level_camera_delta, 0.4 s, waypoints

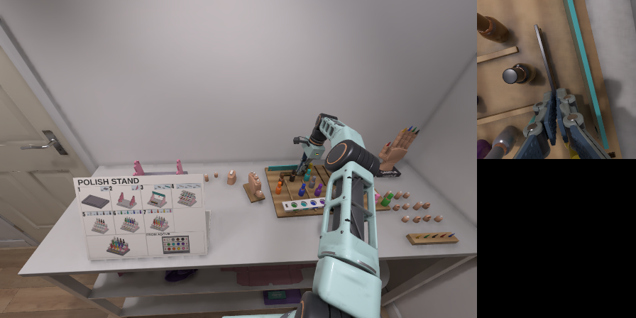R 310 667 694, -17 99 2, -7 -3 100, 3. Base. Head -2 40. Camera 714, 0 65 76, 100 0 0

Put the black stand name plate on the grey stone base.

R378412509499500501497
